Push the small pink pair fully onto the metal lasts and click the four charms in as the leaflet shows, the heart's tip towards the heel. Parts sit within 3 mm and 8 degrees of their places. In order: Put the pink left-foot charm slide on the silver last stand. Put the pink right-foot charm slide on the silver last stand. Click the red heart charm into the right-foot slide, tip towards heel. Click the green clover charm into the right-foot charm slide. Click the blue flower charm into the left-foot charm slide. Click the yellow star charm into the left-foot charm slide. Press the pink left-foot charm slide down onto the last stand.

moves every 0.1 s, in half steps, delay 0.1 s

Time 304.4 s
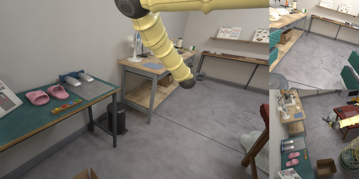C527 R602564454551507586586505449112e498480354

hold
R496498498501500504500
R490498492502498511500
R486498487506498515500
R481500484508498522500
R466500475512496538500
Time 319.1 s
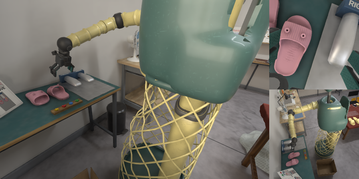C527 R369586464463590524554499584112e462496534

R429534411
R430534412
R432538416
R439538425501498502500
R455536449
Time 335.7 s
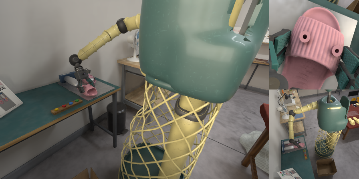C527 R411616473537590478450500413088e473503546

R439500542
R441500541501496502500
R442500542
R441500541
R441500541
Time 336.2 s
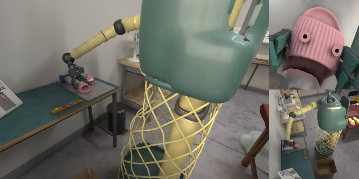C527 R395616484538590479453500412088e468506539

R441500541
R442500540
R454502532
R466500521
R475500517
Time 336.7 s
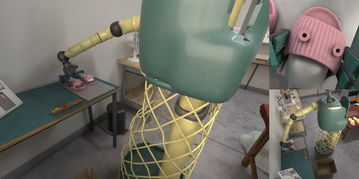C527 R381616494538590479453500412091e463509530

R480500514
R488500508
hold
hold
R500500500500500500500
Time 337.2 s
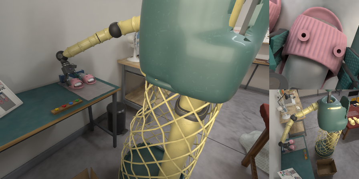C527 R379616495538590479453500412095e462510528

hold
hold
hold
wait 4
R500500500500500500517
hold
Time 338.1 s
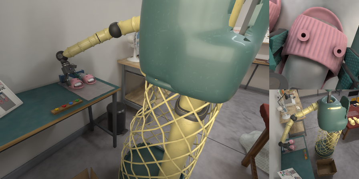C527 R379616495538590479453500412098e462510528

hold
hold
hold
R500484500502500503500
R497460499502498506500
R494440499504496519500
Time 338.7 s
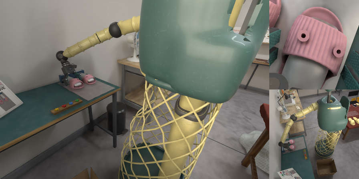C527 R379614495537591480453500412112e463507531

R499434491506492537500
R501436484508488548494
R505450472510484554500
R504466456511482558486
R508488441514478559500
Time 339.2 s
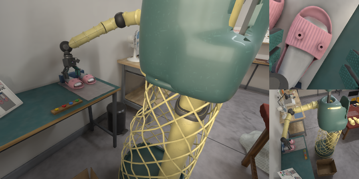C527 R379599491501600490465491407103e473486549

R512502426514474556487e494448499
R517510408517466549500
R521514396519460538485
R523518385521454520500
R526518380521452502484e442492423
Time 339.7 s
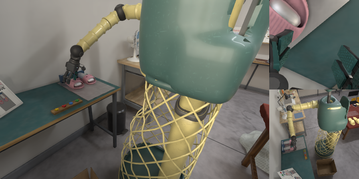C527 R383601468460592498499498400071e466478542

R525518378518452488500e437486405
R528520381515456475488
R528516381512462468500e442492394
R530524382508468465489e452522399
R526522390506474467500e461534405
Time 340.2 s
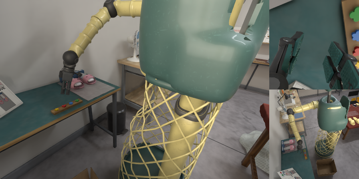C527 R390606435478597498539507408045e451477515

R521520408505478472493e470538418
R516522435503480476500e482542442
R511520466502484482500e491536465
R501506487502492492500e497514485
R501502497
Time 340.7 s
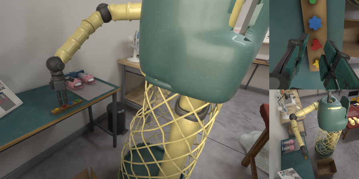C527 R394611417500600500556500417031e446486501

hold
hold
R501510502
R499520503
R501524502
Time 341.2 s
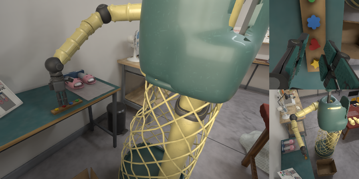C527 R394613417500600500556500417031e446487501

R500518500
R502510499
R500504500
hold
R500500500500500500496
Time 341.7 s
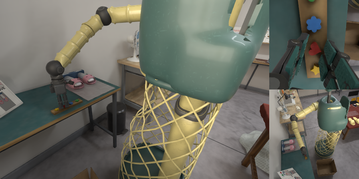C527 R394616417500600500556500417031e446489500

hold
R500500500
hold
R500500500500500500473
hold
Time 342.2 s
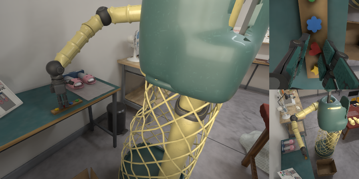C527 R394616417500600500556500417024e446489500

hold
hold
hold
hold
R500482500499504503500
R499466506500512507500
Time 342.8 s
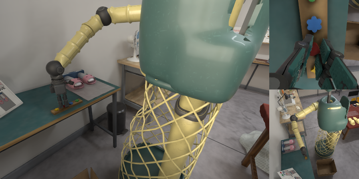C527 R394615417499600500555500417016e446488501

R497460524499530516500
R496464544495546525500
R494470565492554527500
R493476575489554527500e527470574
R493484578485556525500e533492584
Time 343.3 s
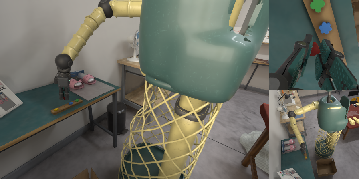C527 R393606430478598500518504402016e450476514

R493488575483556524500e537510586
R495490567480556521500e543526584
R495492559480558516500e546538580
R495494552476558511500e545548569
R495494549476558507500e547548565
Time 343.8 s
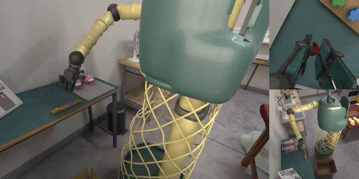C527 R391603448462592499466484407016e462483535

R495496549476558504500
R498498550475558503500
R497494548474558501500
R497494548474556498500e543540545
R497494548476556497500e544540543
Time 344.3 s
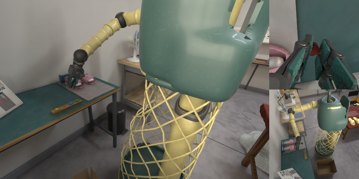C527 R390602461460592499424466444016e474494550

R495494549477558494500e539534536
R496494551479558490500e535526529
R497494553478556486500e533522526
R498492560480556482500e528514522
R497492573484556477500
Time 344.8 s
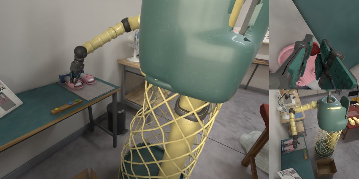C527 R390600476469595499405469499016e484501558

R494490587487556475500
R494490597489554474500
R496492585493552473500e511500509
R498494567496548473500
R498498540500538478500
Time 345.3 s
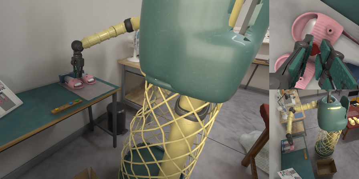C527 R389598499493600499412494548016e487500561

R498500518501526484500
R501502504502514492500
hold
hold
hold
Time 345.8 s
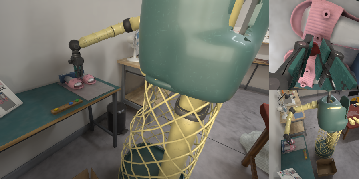C527 R389598501500600500419500559016e486501560

hold
hold
R499500498
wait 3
R495502489
R489506481500498500500
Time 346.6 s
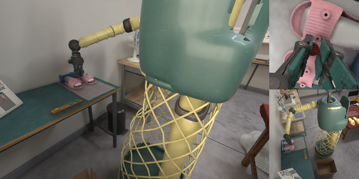C527 R388598501500600500419500558016e485501559

R488510482
R492510491
R498510497
R500508500
R500510500
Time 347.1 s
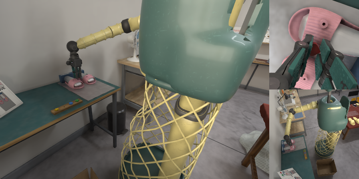C527 R386601498500600500418500558016e483502556

R499512498
R501514497
R502520499
R502522499500500500500
hold
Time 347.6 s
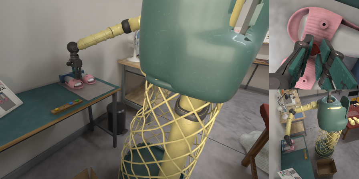C527 R386602498500600500418500558016e482503556

R500512500
R500502500
hold
hold
R500500500
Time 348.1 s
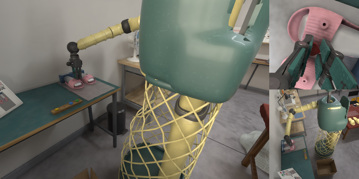C527 R386602498500600500418500558016e482503556

hold
hold
hold
R500500500500500500515
hold
hold
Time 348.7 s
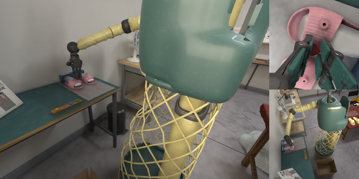C527 R386602498500600500418500558021e483503556

hold
R501498497
R502486492501500504500
R505472482499502513500
R515478451499504527500
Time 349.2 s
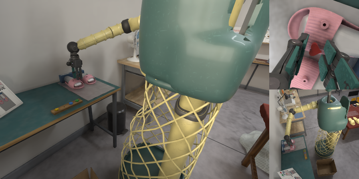C527 R387600497498600500419498558031e484501558

R528500413501504540500e525514519
R535516389500506546500e519538506
R538520382497508546500e514554495
R539520383496510529500e497558478
R539522383495512511500e476554458
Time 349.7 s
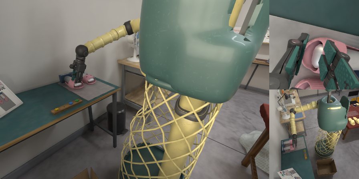C527 R394601472463593501428470563031e487510558

R539524383496510491500e456544440
R540524385496508473500e446532428
R539526391496506462500e440526420
R535526406498506455500e442524416
R527526433499506460500
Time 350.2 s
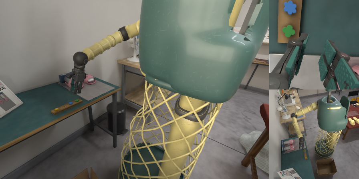C527 R405608442481598500429486569031e473519539

R515520465498504470500
R505510489499502481500
R502502499
hold
hold
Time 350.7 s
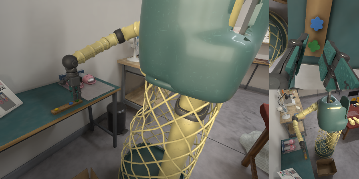C527 R407611435500600500430500571031e470521532

R502512499
R502524499
R502524499
R500516500
R500510500
